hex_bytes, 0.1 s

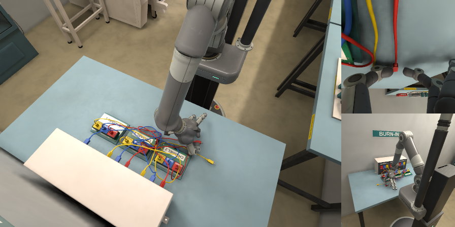R 143 826 312, 55 84 0, 12 -8 99, 22, tips 0 -24 158, 30 125 157, 0 22 160, -30 125 157. Base. Camera 839, 1 87 49, 100 -1 0

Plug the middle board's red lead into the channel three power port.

80782980D7DF7FD7DEDAD800800800800800800800800800800800800800800800
